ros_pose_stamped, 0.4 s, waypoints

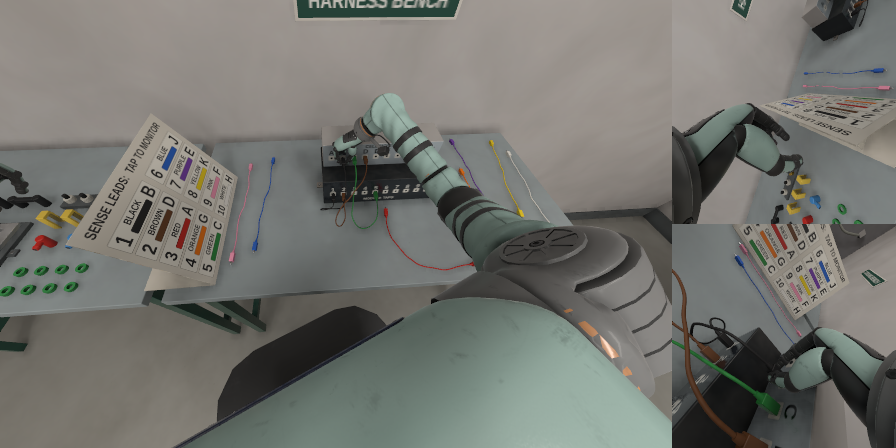R 552 -300 152, 18 -9 -98, 45 89 0, 1, tips 15 29 105, 15 47 106, 5 38 53. L 499 327 353, 17 18 -97, -72 70 0, 15, tips 13 -20 104, 13 -59 105, 5 -36 62. Base. Head -26 55. Camera 70 -30 627, 49 -25 -83, -44 -90 1
right_pose: {position: {x: 0.5519, y: -0.3000, z: 0.1517}, orientation: {x: 0.230, y: 0.968, z: -0.025, w: 0.100}}
right_gripper: {position: 0.0010}
right_thumb: {thumb_x: 0.0150, thumb_y: 0.0290, thumb_z: 0.1045}
right_index: {index_x: 0.0149, index_y: 0.0474, index_z: 0.1057}
right_middle: {middle_x: 0.0055, middle_y: 0.0377, middle_z: 0.0529}
left_pose: {position: {x: 0.4985, y: 0.3266, z: 0.3526}, orientation: {x: -0.386, y: 0.914, z: 0.049, w: 0.116}}
left_gripper: {position: 0.0149}
left_thumb: {thumb_x: 0.0134, thumb_y: -0.0198, thumb_z: 0.1039}
left_index: {index_x: 0.0128, index_y: -0.0586, index_z: 0.1052}
left_middle: {middle_x: 0.0053, middle_y: -0.0360, middle_z: 0.0623}
base: {forward: 0.0000, left: 0.0000, turn_left: 0.000}
head: {pan: -0.458, tilt: 0.960}

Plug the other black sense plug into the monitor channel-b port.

right_pose: {position: {x: 0.5597, y: -0.3061, z: 0.1509}, orientation: {x: 0.231, y: 0.967, z: -0.025, w: 0.101}}
right_gripper: {position: 0.0002}
right_thumb: {thumb_x: 0.0190, thumb_y: 0.0610, thumb_z: 0.0875}
right_index: {index_x: 0.0209, index_y: 0.0154, index_z: 0.0857}
right_middle: {middle_x: 0.0055, middle_y: 0.0378, middle_z: 0.0528}
left_pose: {position: {x: 0.4992, y: 0.3271, z: 0.3520}, orientation: {x: -0.386, y: 0.914, z: 0.050, w: 0.116}}
left_gripper: {position: 0.0152}
left_thumb: {thumb_x: 0.0129, thumb_y: -0.0192, thumb_z: 0.1046}
left_index: {index_x: 0.0133, index_y: -0.0582, index_z: 0.1054}
left_middle: {middle_x: 0.0053, middle_y: -0.0366, middle_z: 0.0621}
base: {forward: 0.0000, left: -0.0001, turn_left: 0.000}
